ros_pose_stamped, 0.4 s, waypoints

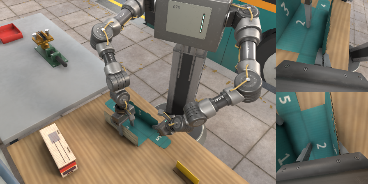R 603 -111 818, 6 17 -98, 95 -30 0, 69. L 529 15 818, -21 -67 -71, -95 30 0, 1. Base. Camera 1218 244 1741, -66 -31 -69, -43 90 0
right_pose: {position: {x: 0.6030, y: -0.1111, z: 0.8177}, orientation: {x: -0.804, y: -0.589, z: -0.072, w: 0.050}}
right_gripper: {position: 0.0689}
left_pose: {position: {x: 0.5293, y: 0.0149, z: 0.8182}, orientation: {x: 0.547, y: -0.745, z: 0.226, w: 0.308}}
left_gripper: {position: 0.0010}
base: {forward: 0.0000, left: 0.0000, turn_left: 0.000}

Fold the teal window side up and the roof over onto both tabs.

right_pose: {position: {x: 0.5839, y: -0.1048, z: 0.8677}, orientation: {x: -0.804, y: -0.588, z: -0.071, w: 0.052}}
right_gripper: {position: 0.0688}
left_pose: {position: {x: 0.5301, y: 0.0147, z: 0.8156}, orientation: {x: 0.549, y: -0.743, z: 0.228, w: 0.308}}
left_gripper: {position: 0.0000}
base: {forward: 0.0002, left: 0.0000, turn_left: 0.000}
